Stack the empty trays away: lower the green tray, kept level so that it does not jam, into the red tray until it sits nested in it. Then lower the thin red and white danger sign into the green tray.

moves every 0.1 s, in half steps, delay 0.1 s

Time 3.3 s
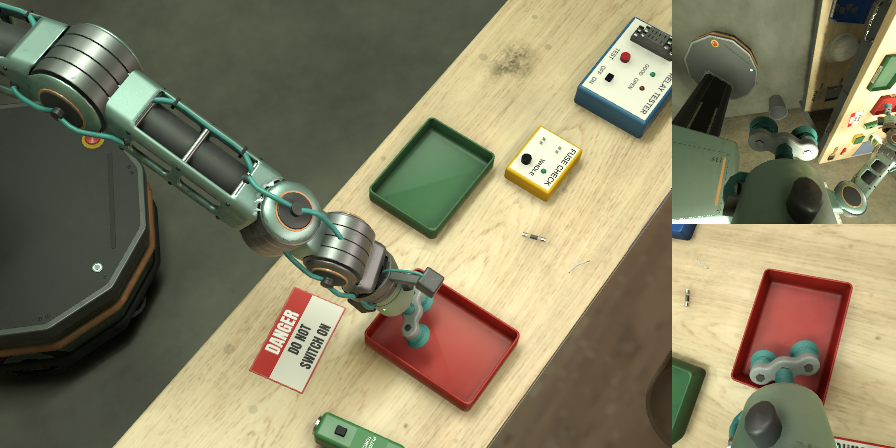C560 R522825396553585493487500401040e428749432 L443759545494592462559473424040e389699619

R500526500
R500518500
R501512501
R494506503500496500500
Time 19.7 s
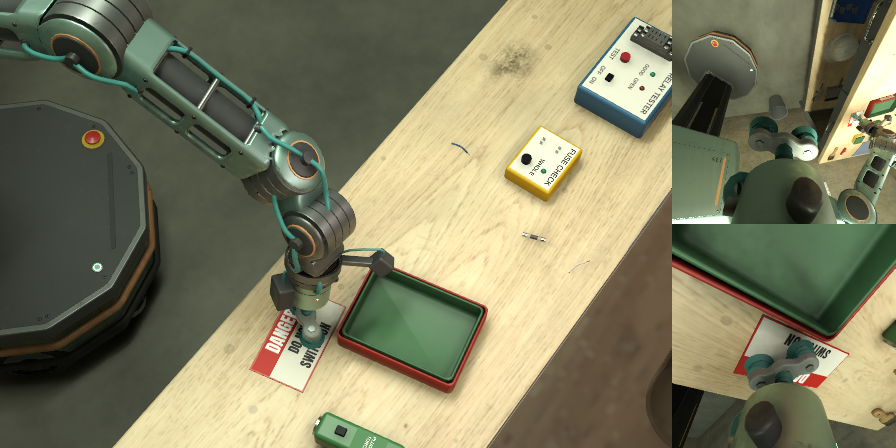C560 R485832398489596475535481409000e432739445 L443759545494592462559473424040e389699619

hold
R501486499
R501468499499498501500
R503448497499492501500e495468518
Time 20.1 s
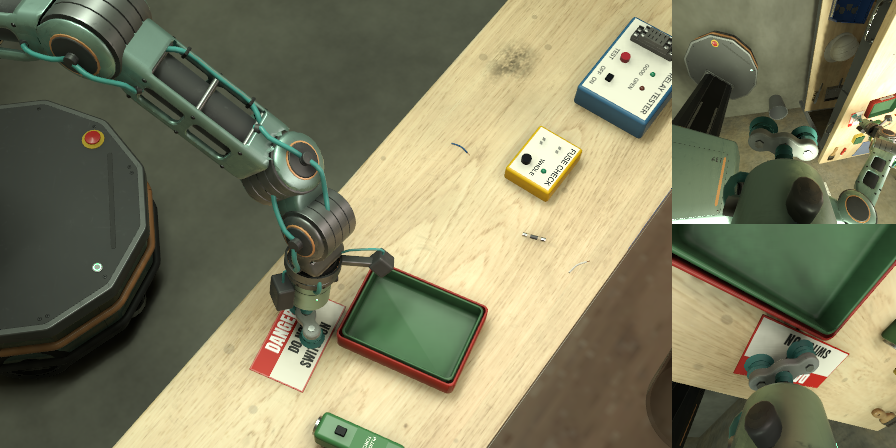C560 R485830398489596476536481408000e431737445 L443759545494592462559473424040e389699619

R507438496497486503500
R516448494496478501500
R525466491496470501500
R525480489497466503500
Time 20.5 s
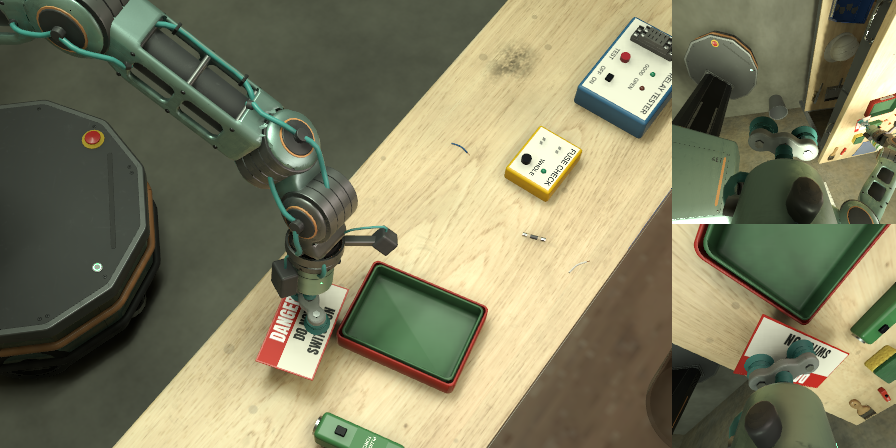C560 R488818397493596474548480414000e430732448 L443759546494592462559473424040e389699619

R526490490499464501500
R526496493497464500500
R526498493497464500500
R524498494497464500500
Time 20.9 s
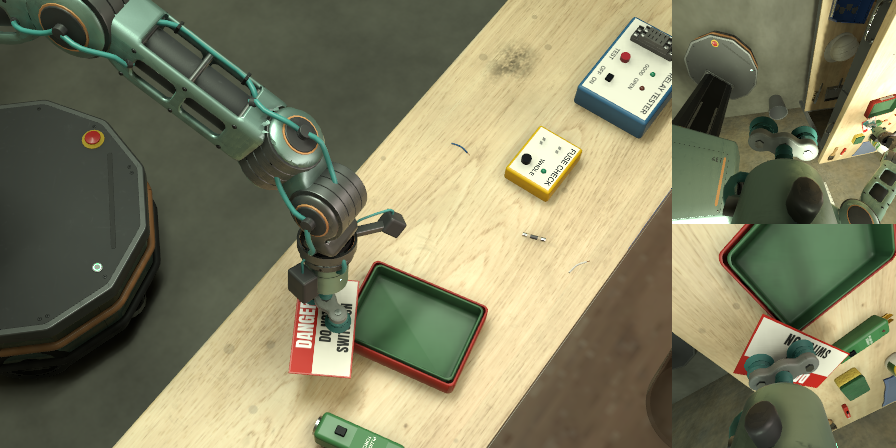C560 R494816396499596473570481431000e430734447 L443759545494592462559473424040e389699619

R526500496499464499500
R526502496499466499500
R524500497497466500500
R524500500497464497500
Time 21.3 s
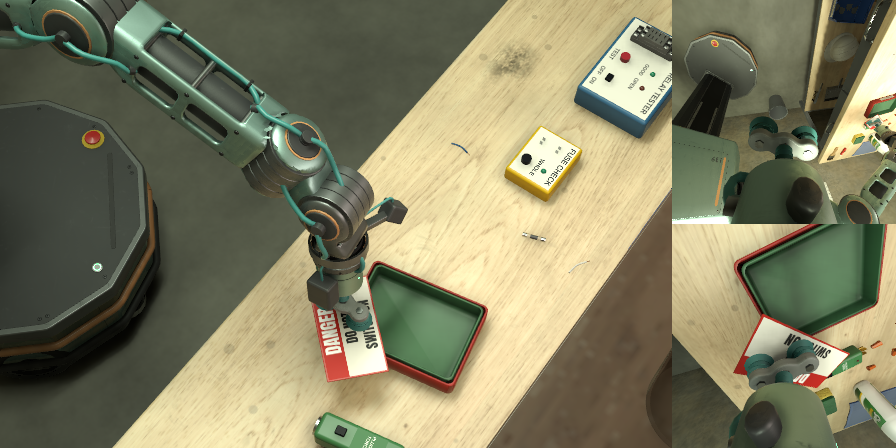C560 R499816395506596474586482452000e431736446 L443759545494592462559473424040e389699619

R524500500497464497500
R523500501499464499500
R524500503499466499500
R524500503497466497500
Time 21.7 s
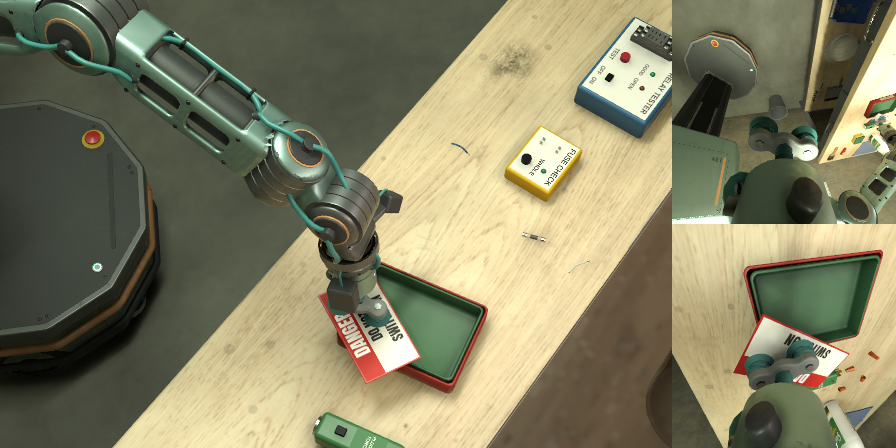C560 R504816395513596477596482478000e431739445 L443759545494592462559473424040e389699619

R521500503499464499500
R521502503499464499500
R521504505499464499500
R521504505499466499500
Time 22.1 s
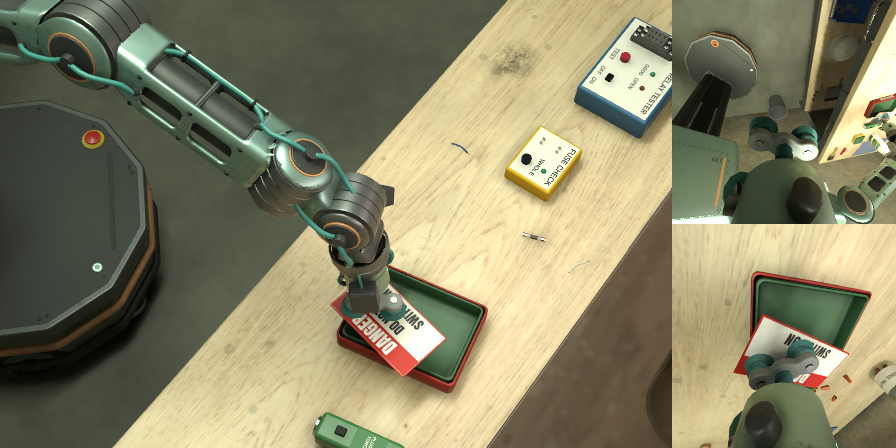C560 R509816396519596482598482504000e432743442 L443759545494592462559473424040e389699619

R518508505500468497500
R515512505499470496500
R512514505497476497500
R508516503499484499500
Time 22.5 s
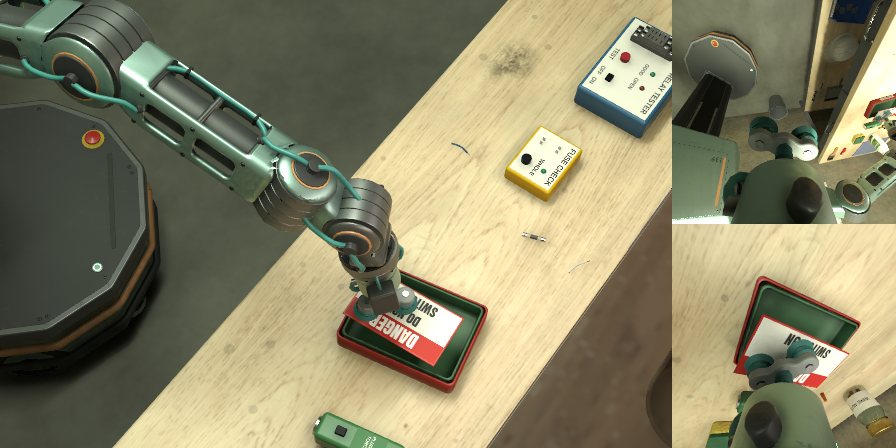C560 R513818398523596487594482528000e432747440 L443759545494592462559473424040e389699619

R506518500500490497500
R504512499500496494500
hold
hold
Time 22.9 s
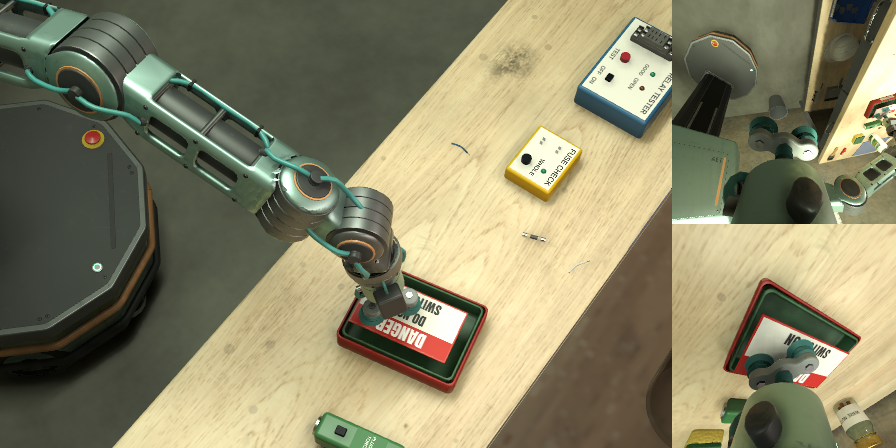C560 R513821398524596489592481533000e432750439 L443759545494592462559473424040e389699619

hold
hold
hold
R503500497
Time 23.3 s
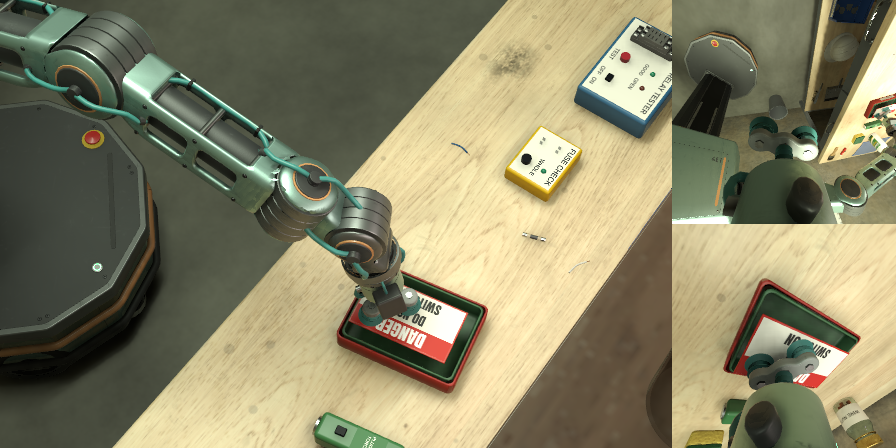C560 R513821398524596489592481533000e432749439 L443759545494592462559473424040e389699619

R503500497
hold
hold
R506514500500500494500
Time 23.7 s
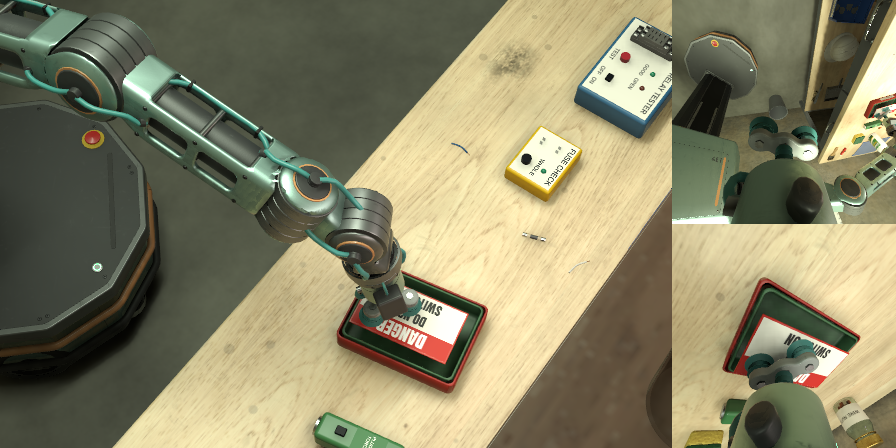C560 R514821398524596489592481533000e432750439 L443759545494592462559473424040e389699619

R510528502503500494500
R508534500
R504534499
R501526499
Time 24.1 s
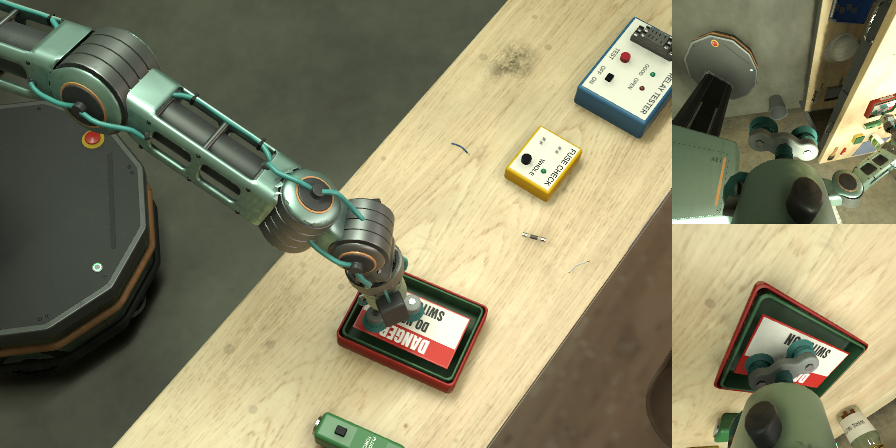C560 R515828398525596490592479533000e432756438 L443759545494592462559473424040e389699619

R500516500
hold
R501502499
hold
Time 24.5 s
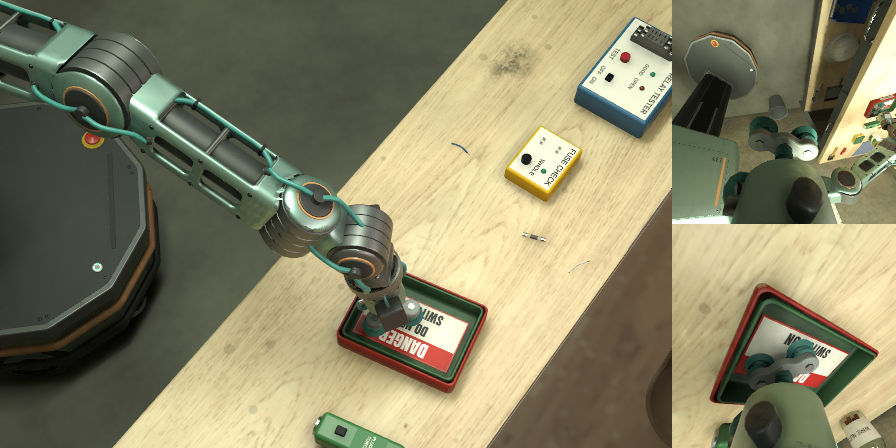C560 R515830399526596490592479533000e433757438 L443759546494592462559473424040e389699619

hold
R501502499500500500530
hold
hold
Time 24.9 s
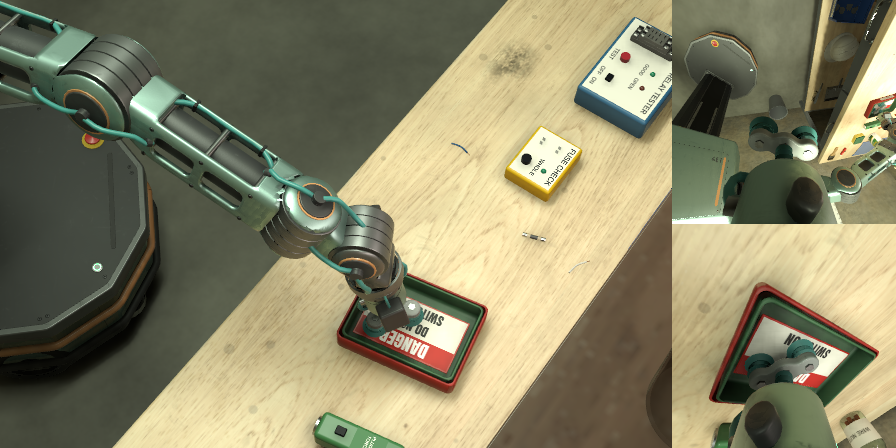C560 R515830398525596490592480533000e433758437 L443759545494592462559473424040e389699619

hold
hold
hold
R499498501
R494490503
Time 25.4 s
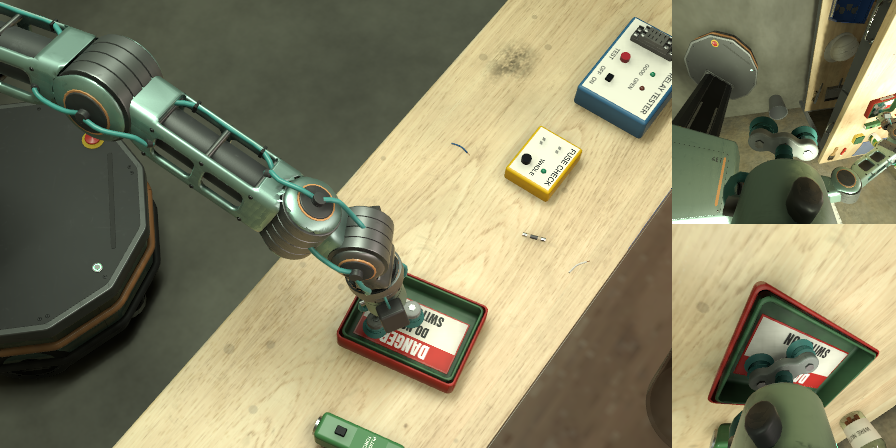C560 R515830398526596490592479533040e433757438 L443759545494592462559473424040e389699619

R488476505
R491454505499500499500
R493436507497500494500
R479428513492500485500e491404543
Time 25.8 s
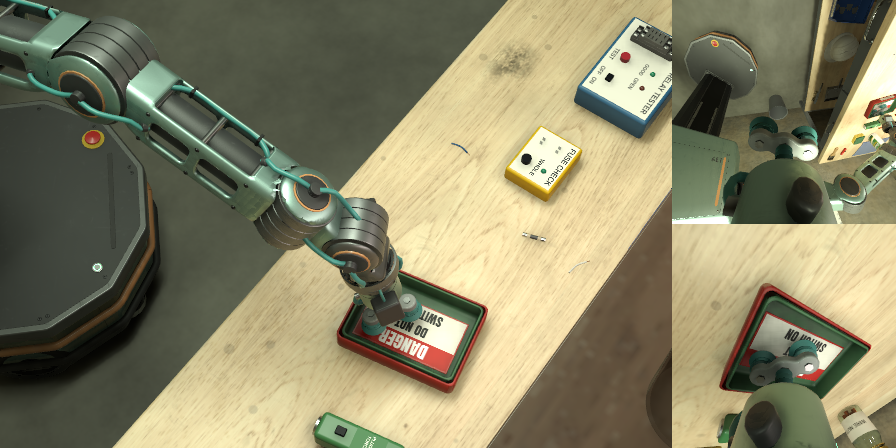C560 R513823399527596490592478533040e431745440 L443759545494592462559473424040e389699619

R462426521488500478500
R446428527486502475500
R433436531484502474500
R427446533486500475500
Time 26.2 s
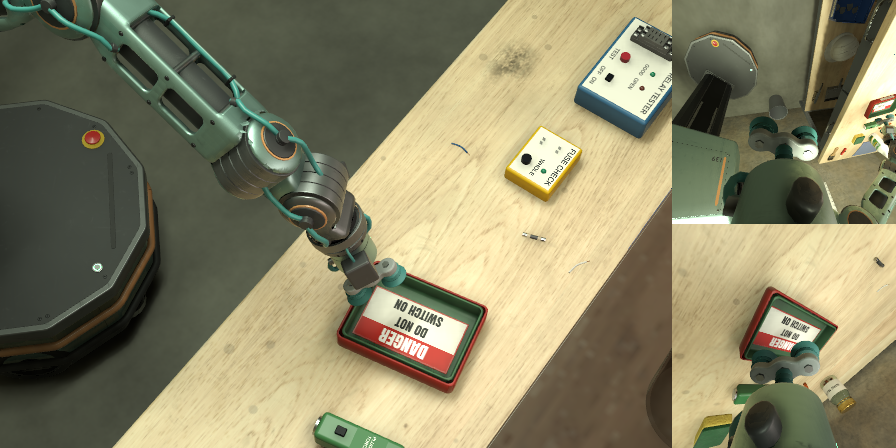C560 R504807404543588481587465536040e425719457 L443759545494592462559473424040e389699619

R430456533488500478500
R441466527490502482500
R451474523492502485500
R468482518493500490500
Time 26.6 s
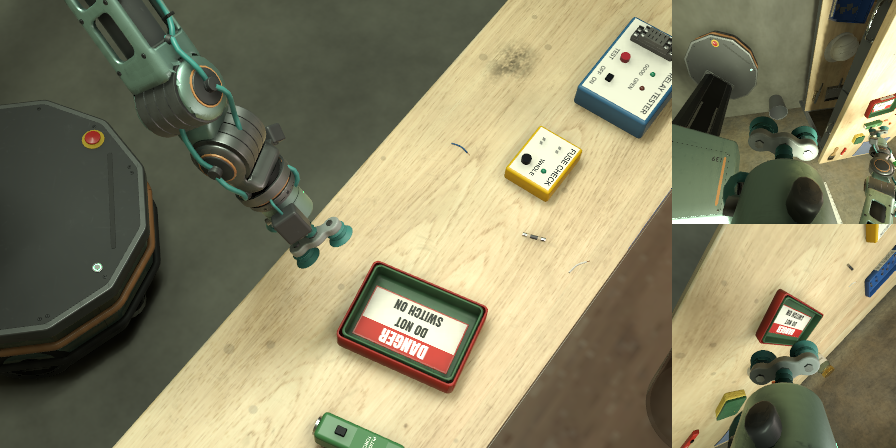C560 R490797410557577473580455539040e416705467 L443759545494592462559473424040e389699619

R480488510496500493500e492486521
R491496505
hold
R500502500
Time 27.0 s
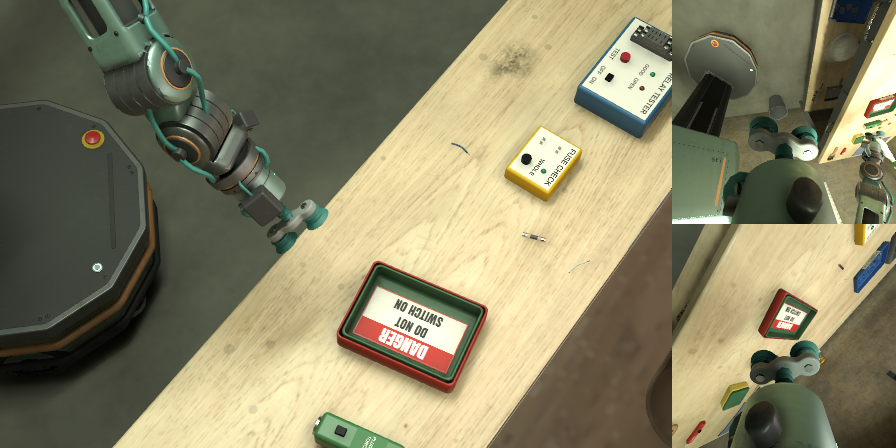C560 R486795412561574471578452540040e415703470 L443759545494592462559473424040e389699619

hold
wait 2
R499500501
R499500501
R499498501
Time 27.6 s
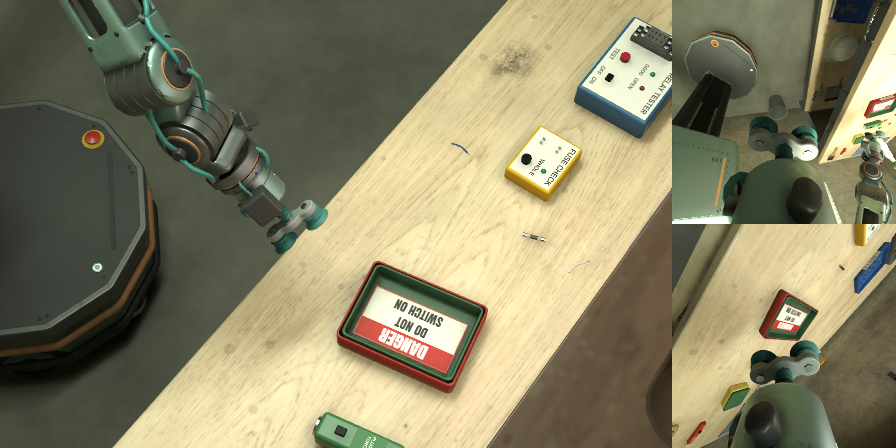C560 R485795412561574471578452540040e415703470 L443759545494592462559473424040e389699619

hold
hold
hold
hold
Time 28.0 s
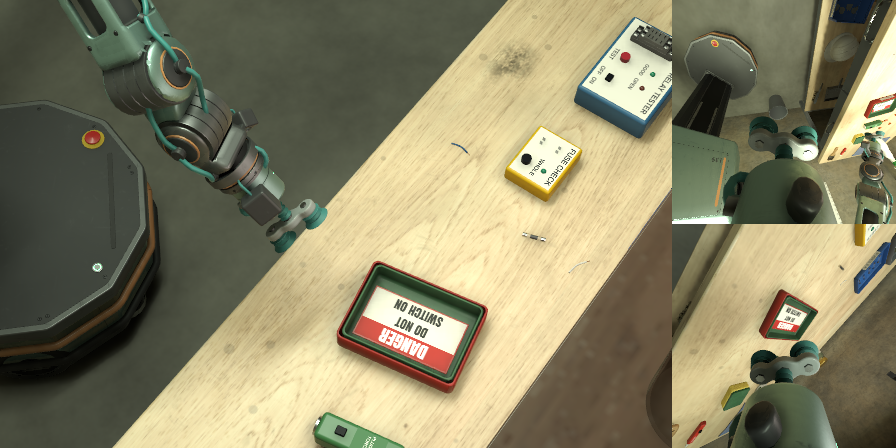C560 R485795412561574471578452540040e415703470 L443759545494592462559473424040e389699619

hold
hold
hold
hold
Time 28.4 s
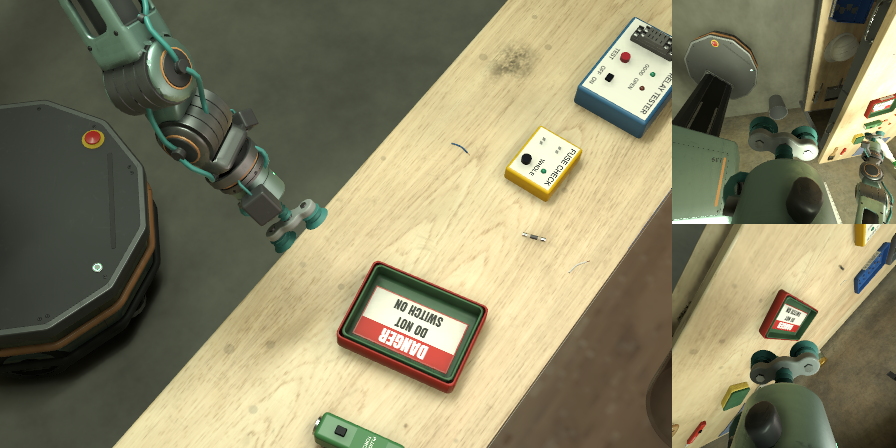C560 R485795412561574471578452540040e415703470 L443759545494592462559473424040e389699619

done
